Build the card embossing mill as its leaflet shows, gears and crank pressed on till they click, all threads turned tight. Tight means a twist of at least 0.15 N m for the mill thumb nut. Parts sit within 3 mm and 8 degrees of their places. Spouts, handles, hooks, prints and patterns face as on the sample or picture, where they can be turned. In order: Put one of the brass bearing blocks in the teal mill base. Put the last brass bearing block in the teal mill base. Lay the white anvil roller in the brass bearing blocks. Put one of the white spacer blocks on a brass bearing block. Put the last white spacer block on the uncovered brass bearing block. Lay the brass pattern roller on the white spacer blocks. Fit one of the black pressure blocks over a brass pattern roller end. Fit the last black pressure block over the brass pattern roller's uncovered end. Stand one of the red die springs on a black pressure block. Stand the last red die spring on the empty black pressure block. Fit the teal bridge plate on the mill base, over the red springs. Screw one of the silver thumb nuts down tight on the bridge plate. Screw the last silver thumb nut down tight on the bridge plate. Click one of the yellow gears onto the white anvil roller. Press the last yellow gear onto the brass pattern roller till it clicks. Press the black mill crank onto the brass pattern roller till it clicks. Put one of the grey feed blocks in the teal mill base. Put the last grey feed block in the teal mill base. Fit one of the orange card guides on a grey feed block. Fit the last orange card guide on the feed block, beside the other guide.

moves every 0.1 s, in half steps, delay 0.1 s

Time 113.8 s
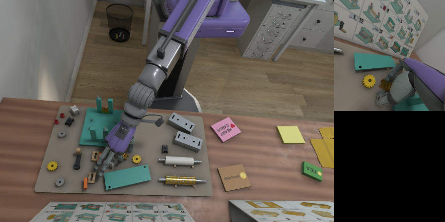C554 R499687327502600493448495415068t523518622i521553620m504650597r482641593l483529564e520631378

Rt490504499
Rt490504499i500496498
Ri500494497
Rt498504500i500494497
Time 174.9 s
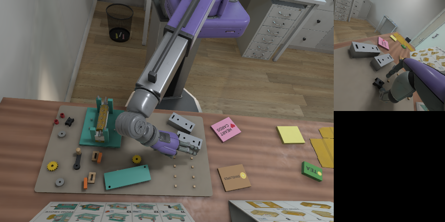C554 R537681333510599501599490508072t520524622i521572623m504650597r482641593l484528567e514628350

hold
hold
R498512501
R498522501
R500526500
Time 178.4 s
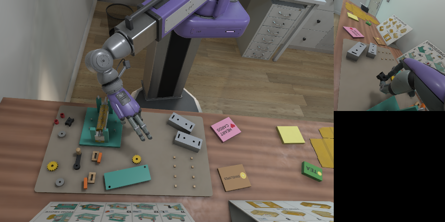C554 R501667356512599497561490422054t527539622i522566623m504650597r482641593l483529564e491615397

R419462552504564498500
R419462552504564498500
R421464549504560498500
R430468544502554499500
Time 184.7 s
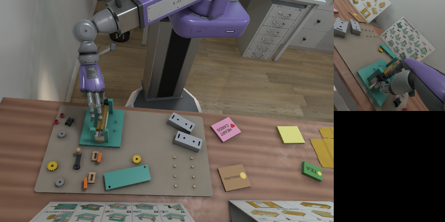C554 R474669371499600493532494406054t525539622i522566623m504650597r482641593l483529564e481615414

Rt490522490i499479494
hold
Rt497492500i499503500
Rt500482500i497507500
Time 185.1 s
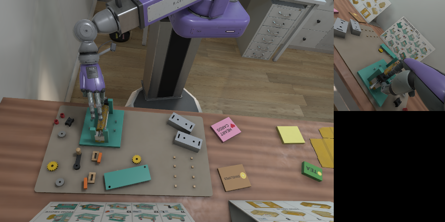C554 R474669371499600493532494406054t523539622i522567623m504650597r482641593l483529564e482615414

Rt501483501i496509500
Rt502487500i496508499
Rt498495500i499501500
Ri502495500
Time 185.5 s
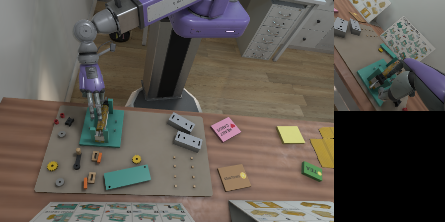C554 R473669371499600493532494406075t523522623i518575623m504650597r482641593l483529564e481615414

Rt497500500i503493500
hold
Ri502495500
Ri501497500
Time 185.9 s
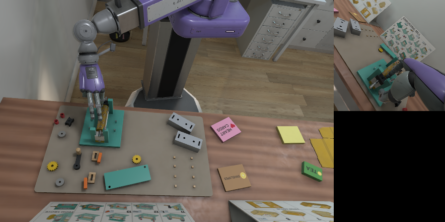C554 R473669371499600493532494406073t520521623i521569623m504650597r482641593l483529564e481615414

hold
hold
Ri499500500
Ri499502500
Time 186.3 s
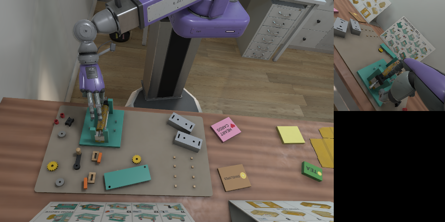C554 R473669371499600493532494406072t520521623i521566623m504650597r482641593l483529564e481615414

hold
R502500499
hold
Ri501500500
hold
R502498499i502500500
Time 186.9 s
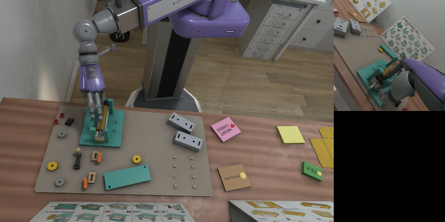C554 R474669371499600493532494406072t520521623i521567623m504650597r482641593l483529564e481615414

R503482501
R500462500500498500500
R484454490503484501500i499500500
R465460477503466501500
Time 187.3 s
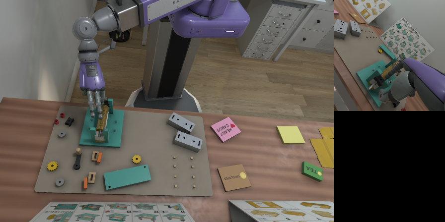C554 R473664371499600493534494406072t520521623i522567623m504650597r482641593l483529564e480610413

R451478468504452500500
R445492464504446500500
R442498463504442500500
R442498463504442500500
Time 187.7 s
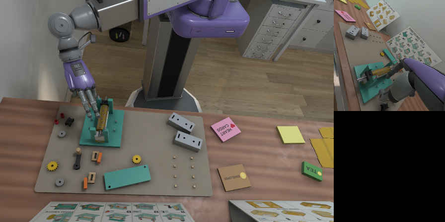C554 R463660365500600496564497423072t520521623i521567623m504650597r483641593l483529564e460608398

R442500463505442502500
R444504462505442502500
R450528466504448503500
R458556473503458501500
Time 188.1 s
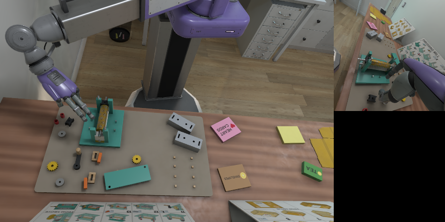C554 R453660358500600499588499452072t520521623i521567623m504650597r483641593l483529564e446608384

R475578485503474501500
R491584495
R503570501
R503550501
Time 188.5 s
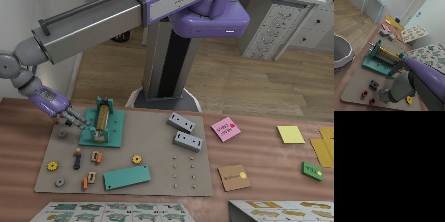C554 R447677354500600501596500471072t520521623i521567623m504650597r482641593l483529564e438624374

R503524501
R501508502
hold
hold
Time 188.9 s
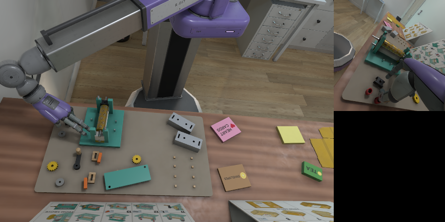C554 R447682354500600501596500470072t520521623i521567623m504650597r482641593l483529564e439627374

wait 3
R502496499
hold
R503498501
hold
hold
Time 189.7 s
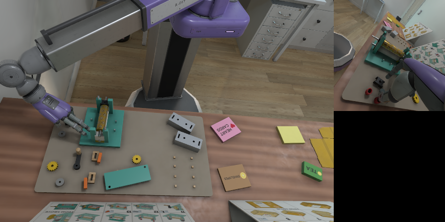C554 R447682354500600501596500470072t520521623i521567623m504650597r482641593l483529564e439626374

Rt500496500
Rt500507499
hold
hold
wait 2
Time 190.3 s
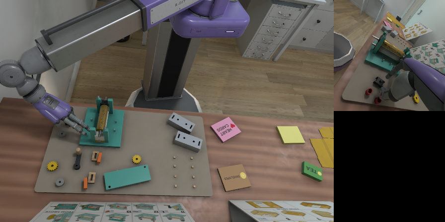C554 R447682354500600501595500470066t520528622i521567623m504650597r482641593l483529564e439626374

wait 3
R504508500498500501500
R509520500497500499500
R509524500
R504520498
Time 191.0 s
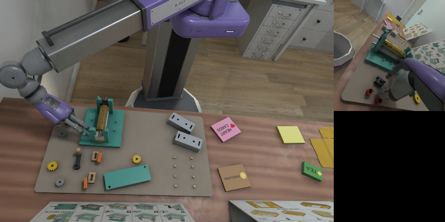C554 R448684354500600500596500470065t520528622i521567623m504650597r482641593l483529564e439628374

R502512499
hold
R501500502
hold
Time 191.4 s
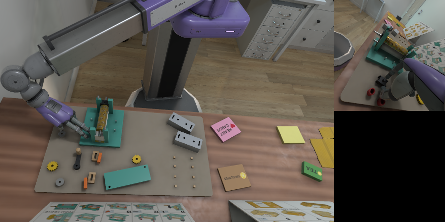C554 R448687354500600500595500470065t520528622i521567623m504650597r482641593l483529564e439631374

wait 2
Rt500493500i500490499
Rt500511498i500486497
Rt501518497i500485497
Ri499488497
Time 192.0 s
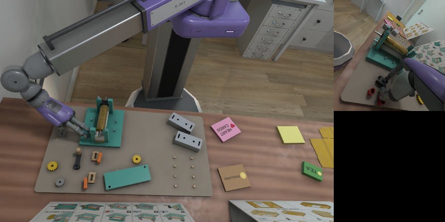C554 R448687354500600500595500470059t520530622i522559622m504650597r482641593l483529564e439631374

Rt501523493i499482493
Rt501523493i498481493
hold
Rt503522493
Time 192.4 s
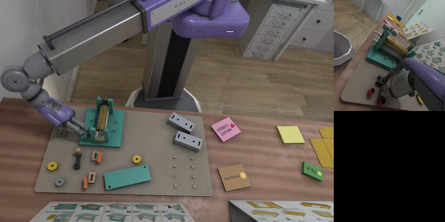C554 R448687354500600500595500470056t518534623i521561622m504650597r482641593l483529564e439631374

Rt505521493i499480493
Rt507520493
hold
hold
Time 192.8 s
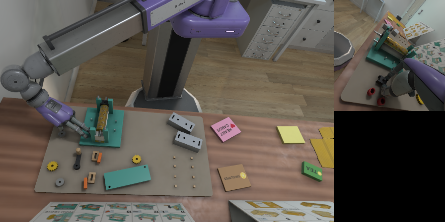C554 R448687354500600500596500470056t520534623i523561623m504650597r482641593l483529564e439631374

R503478501
R501452502
R501422502
R501402502
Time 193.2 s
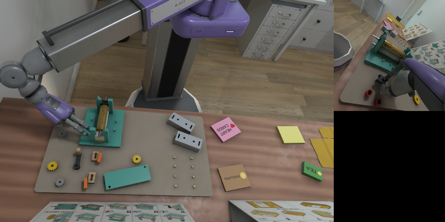C554 R448681354500600500596500470056t522534623i523561623m504650597r482641593l483529564e439627374

R504390500500504500500
R508388498500510500500
R522416490502528499500
R534448484504546498500
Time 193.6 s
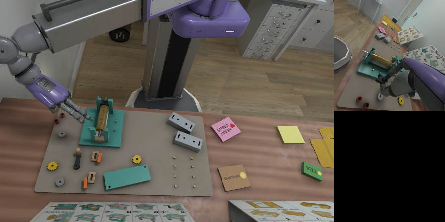C554 R449657353500600500592500462056t522534623i523561623m504650597r482641593l483529564e442605376

R542476477505558497500
R545492478505560496500
R543498479505560496500
R543498479503560496500
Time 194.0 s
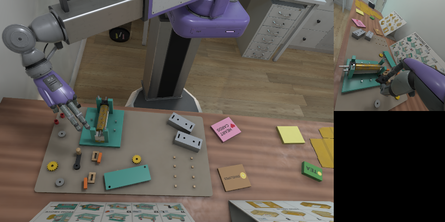C554 R457654349503600503573500431056t522534623i523561623m504650597r482641593l483529564e451603380

R542500477503560496500
R542500477503560496500
R543500479502560495500
R543500479500560496500
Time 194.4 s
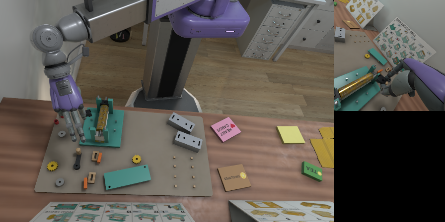C554 R467654344508600504532501405056t522534623i523561623m504650597r482641593l483529564e469603384

R540498481500556496500
R536500483501550497500
R526510490501534497500
R517518494499520498500
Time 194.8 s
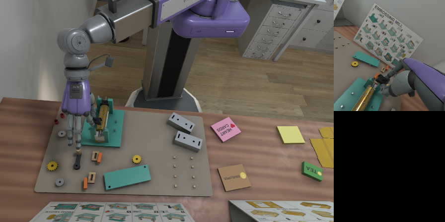C554 R474655341512599501497501400056t522534623i523561623m504650597r482641593l483529564e482604386

hold
R502504499
R502500499500500500500
hold
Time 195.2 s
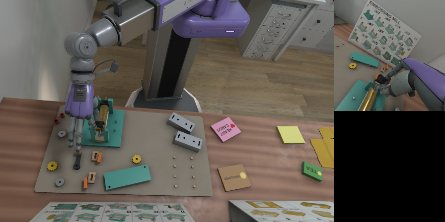C554 R475657340512599500494501400056t522534623i523561623m504650597r482641593l483529564e484605386

R501498502
hold
hold
R500502500
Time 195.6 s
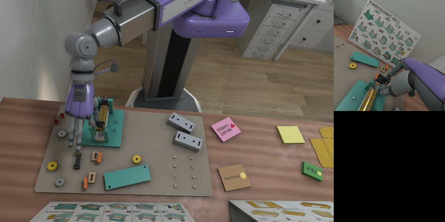C554 R475657340512599500494501400056t522534623i523561623m504650597r482641593l483529564e484605386

R500506500501496502500
R500510500503492501500
R500510500503492501500
R500510500503492501500
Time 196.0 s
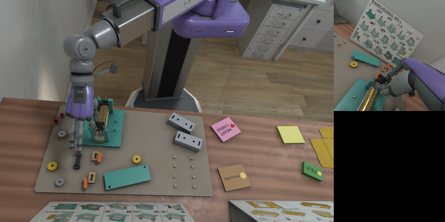C554 R475659340512599502498502400056t522534623i523561623m504650597r482641593l483529564e483606385

R500510500503492501500
R498510501503494501500
R498510501501494502500
R500510500502496504500
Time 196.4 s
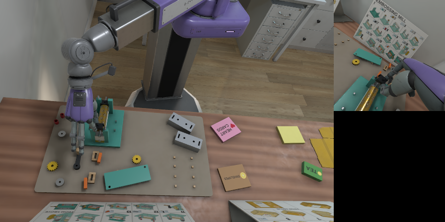C554 R474661340511599504503504400056t522534623i523561623m504650597r482641593l483529564e482608384

R500508500501498506500
R503506501500500509500
R504504500500500513500
R505504502500500513500
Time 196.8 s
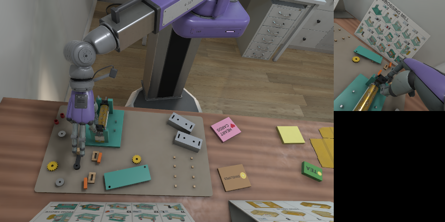C554 R474663340505600505503505400056t522534623i523561623m504650597r482641593l483529564e484609384

R505504502499500512500
R503508501500500509500
R503510501
R501512502
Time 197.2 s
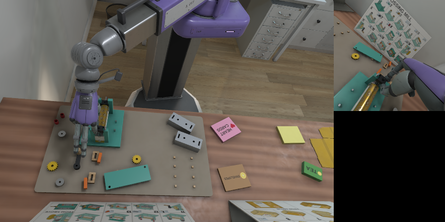C554 R475665340498600504503505400056t522534623i523562623m504650597r482641593l483529564e487610384

R501510502
R500510500
R500510500
R501510502
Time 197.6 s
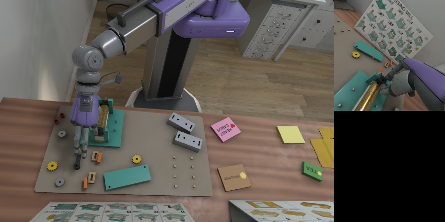C554 R475667340498600505503505400056t522534623i523562623m504650597r482641593l483529564e487612384

R501510502
R501508502
R501498502
Rt502520493
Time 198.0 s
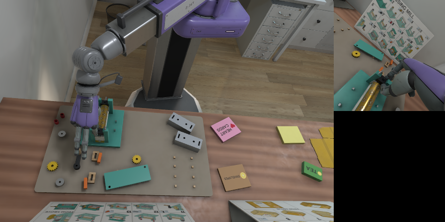C554 R475668340498600505503505400056t522535623i523562623m504650597r482641593l483529564e487613384

Rt501520493
Rt500520493
Rt499520493
hold
Rt497497499i500502500
Rt498483500i500508501
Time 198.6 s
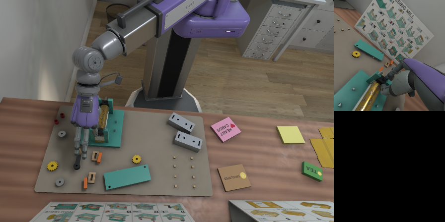C554 R475668340498600505503505400056t521535624i523562623m504650597r482641593l483529564e487613384

Rt500483500i500508501
R502498499t501486500i500508500
R502498499t501494499i500508500
Rt499498499i499503500
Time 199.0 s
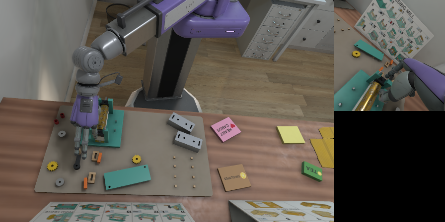C554 R475668340498600505503505400076t521519623i523571624m504650597r482641593l483529564e487613384

Ri498498500
hold
hold
hold
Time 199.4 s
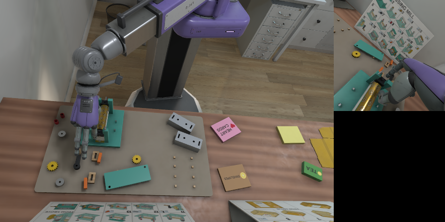C554 R475668340498600505503505400078t520518623i522571623m504650597r482641593l483529564e487613384

hold
R501480502
R501460502
R500454500
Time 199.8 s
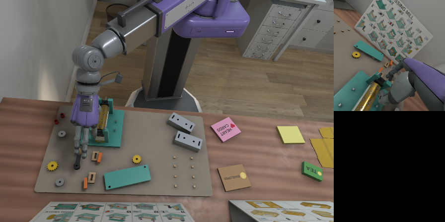C554 R475664340498600504503504400077t520518622i521570623m504650597r482641593l483529564e487610384

R500460500
R500476500
hold
hold
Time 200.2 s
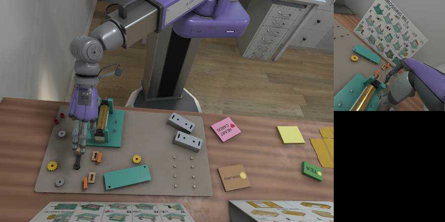C554 R475659340498600505503505400077t519518622i521570623m504650597r482641593l483529564e487605384

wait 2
Ri500502500m500499501
Rt499494501i499510500m499483515r500493507
Rt497484501i497522498m499437526r502459524l500501502
Rt496476500i495528496m500405507r505413514l500502504
Rt496478498i495524495m502408480r508404485l500502505
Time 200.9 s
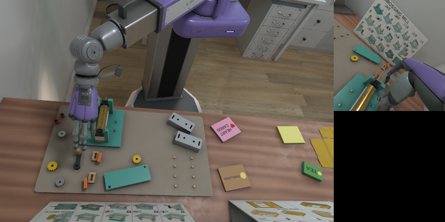C554 R475659340498600505503505400073t517504624i519589622m503595623r484603616l483530566e487605384

Rt498486498m503445470r507429464l499502505
Rl499502503
Rm501494492
Rm501496492r501497494l500501501
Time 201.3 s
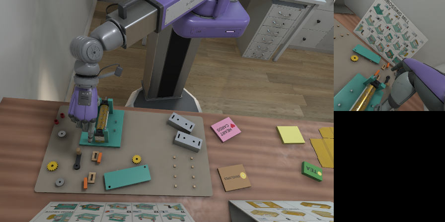C554 R475659340498600505503505400066t515491622i515603619m506540594r491533581l482532570e487605384

R499500503t500505500i500497501
R494502505500498500500t500508500i500494502m500498495
R486506507t500511500i500491503
R480510509500496500500t500511500i500492502
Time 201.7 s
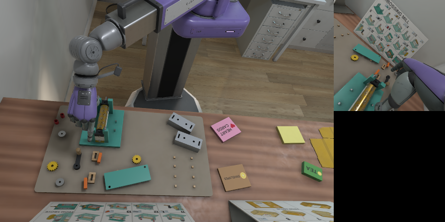C554 R473660341498600504504505400054t515498622i515598620m506536587r492531579l482532570e486606385

R475512512499496498500t500511500i500491502
R471514514497496499500t500511500i500491502
R466516516498496501500t500510500i500492501
R460518519498494501500i500491501
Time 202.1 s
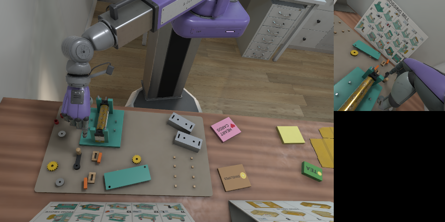C554 R468663343499600503506503400038t515509622i516589622m506536587r492531579l482532570e481608386

R460520519499494498500t500505500i500490500
R459522520499494498500t499504500i499489500
R459522520498492501500t499504500i499489500
R455522522498492501500t500505500i500491500
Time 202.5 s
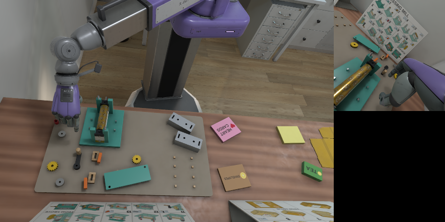C554 R458668347499600502512502401024t515517622i515575623m506536587r492531579l482532570e470613390

R456520519500494500500t500506500i500496500
R456522519499494498500t500507500i500496500
R459522520499494498500t500507500i500497500
R457522521498494501500t500503499i500495499r500500499
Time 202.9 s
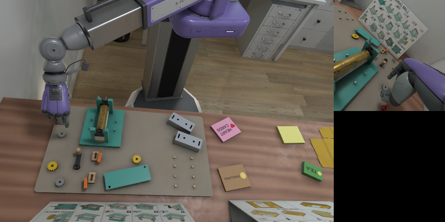C554 R449673351500600501517501401014t515524622i515569623m506536587r492531579l482532570e460618393

R459520520498494501500t502518494i503479495m500499497r500499496l501499498
R460518519500494500500t500501500i500501500m500500501r500500499l500500501
R466518516500494500500t501507498i501496499m500500499r500500498l500500499
R471518514500496500500t501516494i502487495m500499497r500499496l500500498
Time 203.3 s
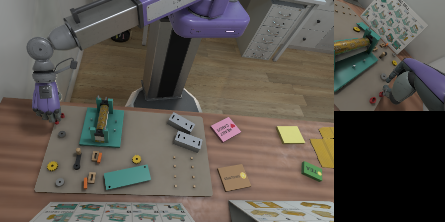C554 R440677355500600501521501402003t516531620i516562622m506536586r492531578l482532570e451622395

R478520510499496498500t499496502i499507501m500500501r499500500l500500501
R487520506t500500501i500504501m500500501l500500501
R495518503t499487504i498514503r500501502
R501514502m500501501l500501502
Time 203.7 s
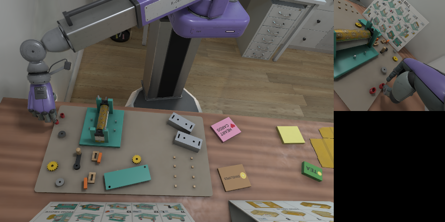C554 R437681357501600500523500403001t515533621i516563622m506536586r491531578l482532569e447626396

R503508501
hold
hold
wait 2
R500508500499500503500
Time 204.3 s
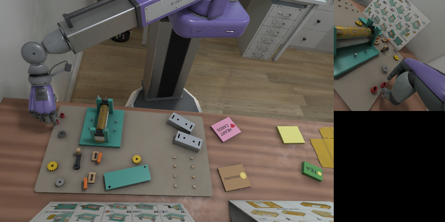C554 R437683357501600500523500403009t515527622i515567623m506537587r492532578l481533571e447627396

R500518500
R502520499
R502516499
hold
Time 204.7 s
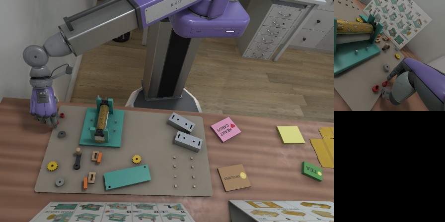C554 R437686356500600500523500403009t515527622i515567623m506537587r492532578l481533571e448630396

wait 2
Rt500503500
Rt500505500i500499500
hold
Rt500504500
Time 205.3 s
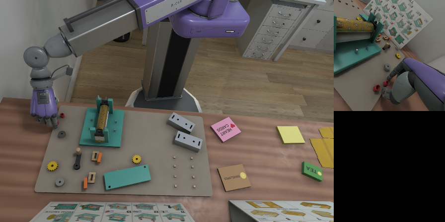C554 R437687356500600500523500403006t515530622i515567623m506537587r492532578l481533571e448631396

Rt500504500i500499500
hold
Rt500503500i500499500
Rt500503500i500499500
